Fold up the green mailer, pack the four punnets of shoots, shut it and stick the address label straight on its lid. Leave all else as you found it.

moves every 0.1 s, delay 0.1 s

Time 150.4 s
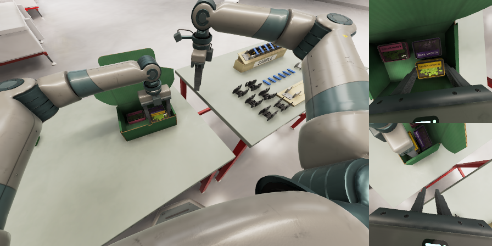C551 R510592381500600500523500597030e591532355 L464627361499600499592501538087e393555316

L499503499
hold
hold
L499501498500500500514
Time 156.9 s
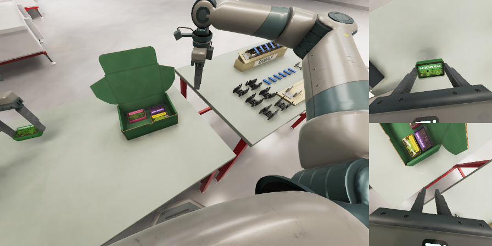C551 R511590381500600500523500597030e591531355 L335612332503599488594501533087e336546254

L570489506499499499500
L570489506e509496522
L569489506500498499500
L570489506
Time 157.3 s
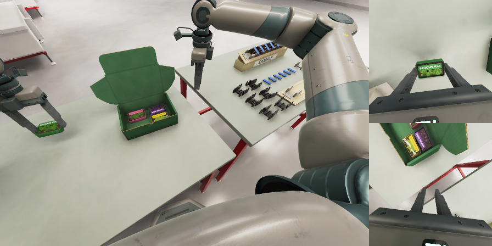C551 R510591381500600500523500597030e591532355 L359609334503599487594501534087e338546259

L569490506
L569489506500499499500
L569489506e519496537
L568490507499499499500e523496539
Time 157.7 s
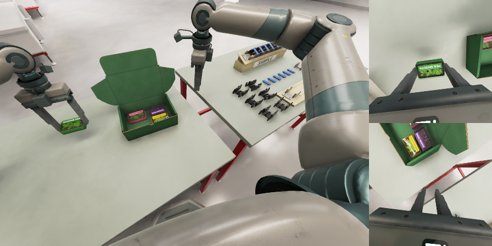C551 R510592381500600500523500597030e591532355 L383607336504599488593501536087e342546269

L567492509500499499500e527496541
L566496514500499499500e531498544
L566500518500499499500e534500544
L565502521500499500500
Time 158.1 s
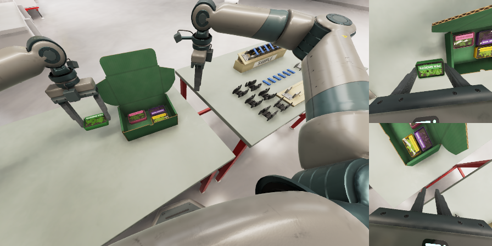C551 R510592381500600500523500597030e591532355 L407604340504599487593501537087e350544282

L564504522
L564504523501499500500
L560504522501499499500
L542503515
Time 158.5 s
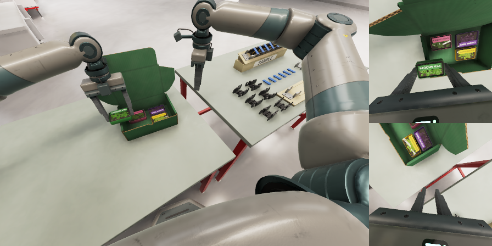C551 R510592381500600500523500597030e591532355 L430605348504599487593501538087e365544298

L521501507
hold
hold
hold
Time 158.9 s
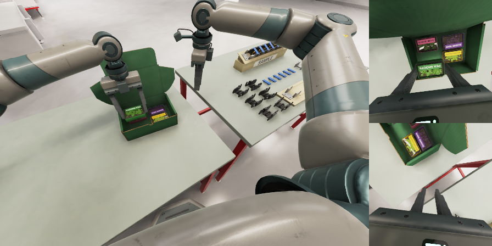C551 R510592381500600500523500597030e591532355 L440606352505599487592501539087e373545305

L501521499500499500500
L502542499500498500500e501523500
L500554497e502529500
L496547497
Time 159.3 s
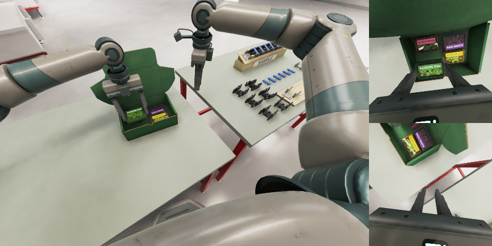C551 R510592381500600500523500597030e591532355 L441612352505599487592500540087e373549305

L496538497
L497531497
L499519498
hold
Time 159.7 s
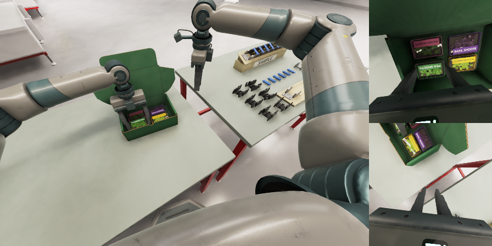C551 R510592381500600500523500597030e591532355 L440628351505599487592500540087e372558304

L500501499
hold
hold
L501500500500500500514
R497497501500498501500 L502496500500500500507
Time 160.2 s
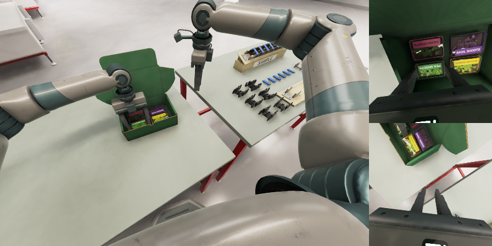C551 R510592381500600500523500597030e591532355 L440630351505599487592500540087e372559304

R484483509500491506500 L501477500
R468468517500482511496 L501453499
R457456523499476515500 L499437499501501500500
R453453525499474516493 L497434497501504500500e498463501
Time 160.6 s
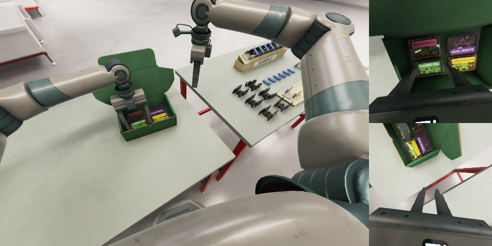C551 R506588384494600499514502599026e589532355 L440624351505599487592501540094e372555304

R453453526499474517500 L488442496501515500500
R453453526500474517492 L479452495501526500497
R454455526500475516500 L472460494502535500507
R453459528500478514496e445489509 L468464494503539500493
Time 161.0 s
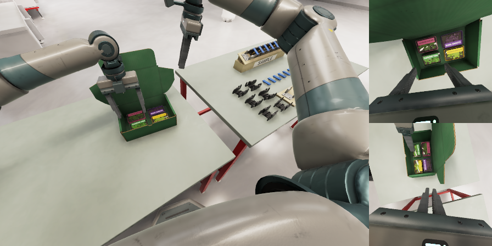C551 R490571393476597492481503598011e577529359 L437603351503599489597500526091e370543303

R453469532500485510500e436487507 L467465494503540500500e484474484
R454479535501492506495e429486504 L467466494503540500492e483469482
R468490526e445490501 L468465494503540499500e483471482
R484496513 L469466496504540498493e483477479
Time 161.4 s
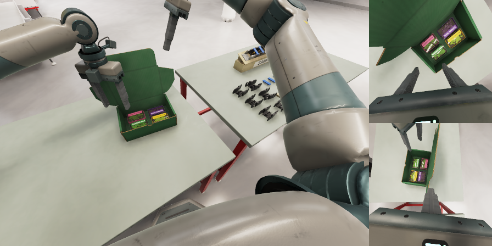C551 R473559405465593484460501592000e557525361 L426591349499600492598500478078e365534297

R497499503 L474471503508537494500e479489476
L480477513512532488493e475503473
R501499500501500500500 L485485523517526480500e472519471
R500500500 L487490531519522474493e471532469
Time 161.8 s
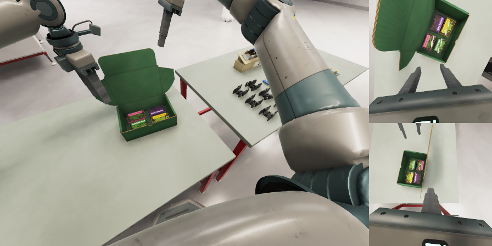C551 R469558408465592485460499592000e551523361 L416580350504600501578497437064e357529288

L488492535521519471500e475538472
L489491536521518469481e480543476
L490489535522518469500e487543483
L490488533521518470500
